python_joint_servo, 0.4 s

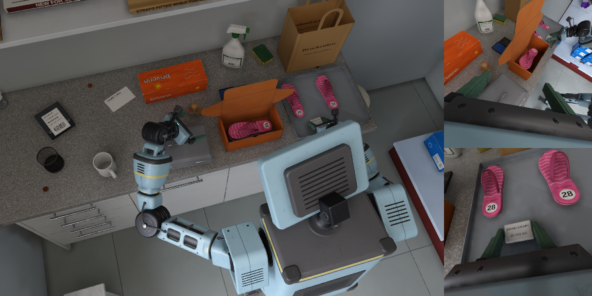R joints 24 33 -16 112 -158 69 22, 528 -298 21, 72 7 -69, 9 -100 -1, 58. L joints 70 52 -29 93 -81 87 -33, 522 288 285, 31 -67 -67, -91 -41 0, 110. Torso joints 506. Base. Camera -140 418 1638, 37 -14 -92, -27 -96 4
right.servo_j([0.414, 0.578, -0.271, 1.956, -2.750, 1.203, 0.377])
right.gripper.move(0.058)
left.servo_j([1.229, 0.914, -0.505, 1.620, -1.409, 1.510, -0.572])
left.gripper.move(0.110)
torso.move(0.506)
base.move(0.000, 0.000, 0.000)

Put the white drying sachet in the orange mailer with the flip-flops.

right.servo_j([0.423, 0.584, -0.267, 1.971, -2.740, 1.225, 0.380])
right.gripper.move(0.053)
